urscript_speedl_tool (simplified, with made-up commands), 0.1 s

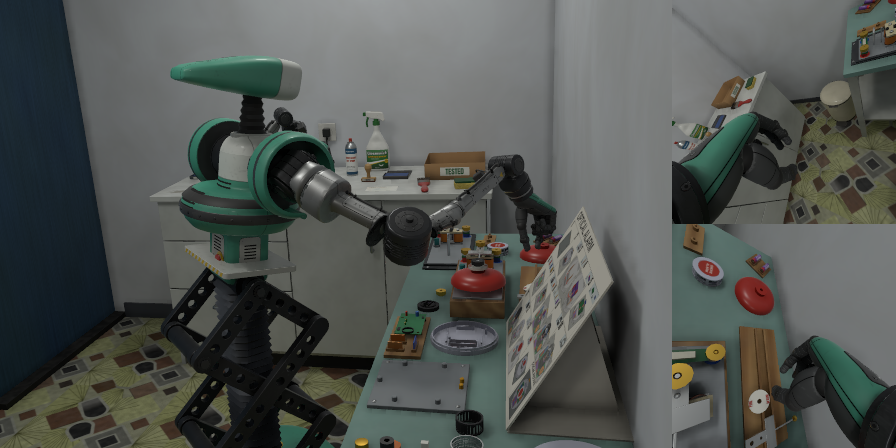R 438 537 1582, -2 98 -17, 81 11 57, 11, tips 15 28 124, 15 65 125, 6 43 74, -10 40 66, -22 39 59. L -83 455 2197, 0 100 0, -90 0 -43, 30, tips 15 -24 125, 24 -69 126, 6 -69 125, -10 -41 66, -21 -39 59. Base. Camera 648, -2 28 96, 100 7 0

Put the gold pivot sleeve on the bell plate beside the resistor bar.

right: speedl(in_tool([-0.219, -0.068, 0.047, 0.03, -0.13, 0.84]), a=5)
right: rq_move(226)
right: set_thumb([0.000, 0.000, 0.000])
right: set_index([0.000, 0.000, 0.000])
right: set_middle([0.000, 0.000, 0.000])
right: set_ring([0.000, 0.000, 0.000])
right: set_little([0.000, 0.000, 0.000])
left: speedl(in_tool([0.000, 0.000, 0.000, 0.00, 0.00, 0.00]), a=5)
left: rq_move(175)
left: set_thumb([0.000, 0.000, 0.000])
left: set_index([0.000, 0.000, 0.000])
left: set_middle([0.000, 0.000, 0.000])
left: set_ring([0.000, 0.000, 0.000])
left: set_little([0.000, 0.000, 0.000])
set_base([0.000, 0.000, 0.00])
